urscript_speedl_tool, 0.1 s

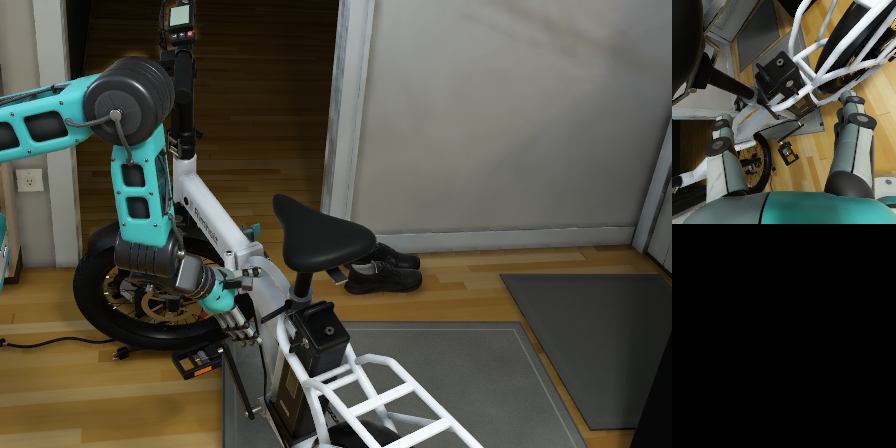R -73 814 1173, 64 62 46, -1 60 -80, 106, tips 0 -64 122, 19 63 123, 0 63 123, -19 63 124. Camera 1612, 4 48 88, 100 -9 0

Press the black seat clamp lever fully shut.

speedl(in_tool([-0.141, 0.091, 0.147, 0.07, 0.00, 0.31]), a=5)
rq_move(0)
set_thumb([0.000, 0.000, 0.000])
set_index([0.000, 0.000, 0.000])
set_middle([0.000, 0.000, 0.000])
set_ring([0.000, 0.000, 0.000])
